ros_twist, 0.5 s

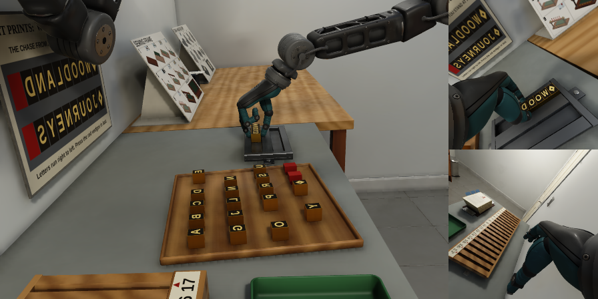R 531 -331 1217, 0 0 -100, 100 0 0, 96, tips 15 -12 123, 21 106 124, 4 106 125, -13 107 122. L -18 -38 913, -1 1 -100, 4 100 1, 12, tips 16 -27 125, 15 -63 126, 6 -45 63, -10 -44 55. Camera 894 -45 1213, -93 -8 -35, -5 100 -8

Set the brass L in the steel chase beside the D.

right_twist: {linear: {x: 0.000, y: 0.000, z: 0.000}, angular: {x: 0.00, y: 0.00, z: 0.00}}
right_gripper: {position: 0.096}
right_thumb: {thumb_x: 0.000, thumb_y: 0.000, thumb_z: 0.000}
right_index: {index_x: 0.000, index_y: 0.000, index_z: 0.000}
right_middle: {middle_x: 0.000, middle_y: 0.000, middle_z: 0.000}
right_ring: {ring_x: 0.000, ring_y: 0.000, ring_z: 0.000}
left_twist: {linear: {x: 0.018, y: -0.003, z: 0.051}, angular: {x: 0.00, y: 0.00, z: 0.00}}
left_gripper: {position: 0.024}
left_thumb: {thumb_x: -0.001, thumb_y: 0.014, thumb_z: 0.000}
left_index: {index_x: 0.000, index_y: -0.019, index_z: -0.001}
left_middle: {middle_x: 0.000, middle_y: -0.001, middle_z: 0.015}
left_ring: {ring_x: 0.000, ring_y: 0.004, ring_z: 0.014}
